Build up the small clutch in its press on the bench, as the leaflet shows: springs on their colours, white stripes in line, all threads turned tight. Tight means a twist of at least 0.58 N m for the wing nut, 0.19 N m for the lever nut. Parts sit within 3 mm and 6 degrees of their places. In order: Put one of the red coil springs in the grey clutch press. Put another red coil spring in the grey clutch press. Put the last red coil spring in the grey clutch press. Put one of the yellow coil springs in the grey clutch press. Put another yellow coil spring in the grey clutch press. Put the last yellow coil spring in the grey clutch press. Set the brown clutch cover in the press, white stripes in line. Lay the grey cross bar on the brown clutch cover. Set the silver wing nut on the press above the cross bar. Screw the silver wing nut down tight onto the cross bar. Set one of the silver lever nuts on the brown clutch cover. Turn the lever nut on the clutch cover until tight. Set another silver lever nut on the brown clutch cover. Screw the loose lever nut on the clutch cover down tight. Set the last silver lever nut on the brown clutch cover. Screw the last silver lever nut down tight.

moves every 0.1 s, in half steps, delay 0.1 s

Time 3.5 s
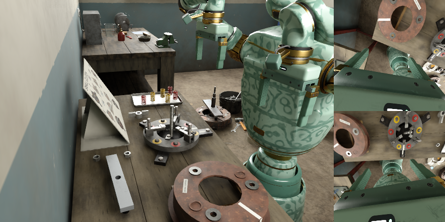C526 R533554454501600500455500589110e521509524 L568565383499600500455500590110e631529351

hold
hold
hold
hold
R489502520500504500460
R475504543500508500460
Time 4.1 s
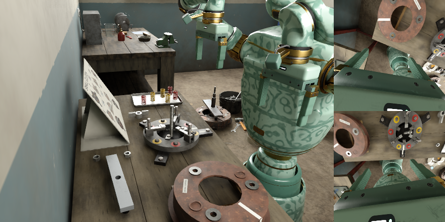C526 R533554454501600500455500589110e521509524 L568565383499600500455500590110e631529352

R460506570500512500460
R448510588500516500474
R442512594500520500500
R442514594501520501500
R445516594501518501500
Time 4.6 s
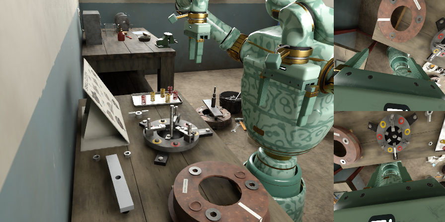C526 R522557473501600499467501594044e518514544 L568565383499600500456500590110e631529352

R443518596501518501500
R442520597501520501500
R442522594501520501500
R443524593501518501500
R443526593501518501500
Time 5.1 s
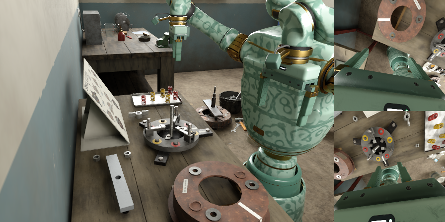C526 R506562498501600499484501599044e521522567 L568565383499600500456500590110e631529352

R445530591501520501500
R445532591501520501500
R445538591501518501500
R445540589501518501500
R446544587501520501500
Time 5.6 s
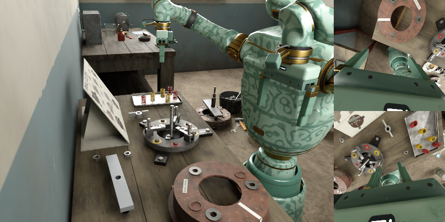C526 R492572523501600499501501600044e528533583 L568565383499600500456500590110e631529352

R446550587501520501500
R449556581501518501500
R452560579501518501500
R454570576501518501500
R456576569501518501500
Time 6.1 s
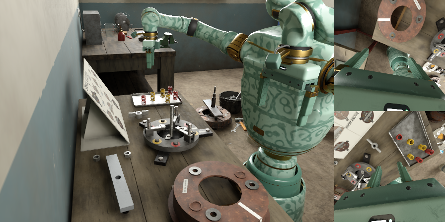C526 R478586545501600499518501598044e532544591 L568565383499600500455500590110e631529352

R463584559501520501500
R470592549501520501500
R476598536501518501500
R483598523500516503500
R492578511500510503500
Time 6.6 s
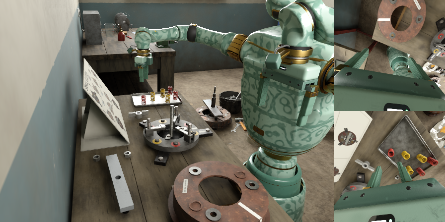C526 R469610560501600500535500594044e533551593 L568565383499600500455500590110e631529352

R496552504499506501500
R497524500
hold
R500500500
hold
hold
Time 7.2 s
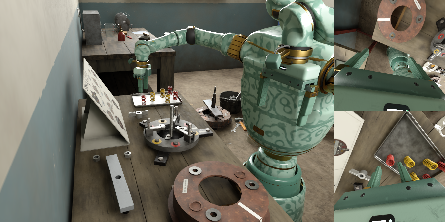C526 R468623562500600499540500591044e532553592 L568565383499600500455500590110e631529352

R501506501
R504514501503500500500
R504530501
R503544500
R501550501
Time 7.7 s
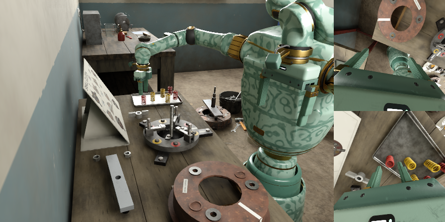C526 R469628562500600501540499591044e531554592 L568565383499600500456500590110e631529352

R501546501
R501532501
R501516499
R501506499
hold
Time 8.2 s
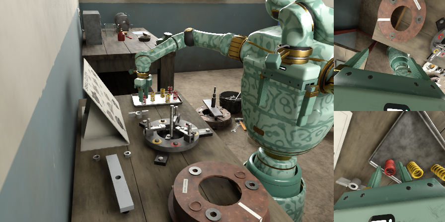C526 R469637562500600501540499591044e530556590 L568565383499600500456500590110e631529352

hold
R500498500500500500460
R500498500500500500460
R500498500500500500473
hold
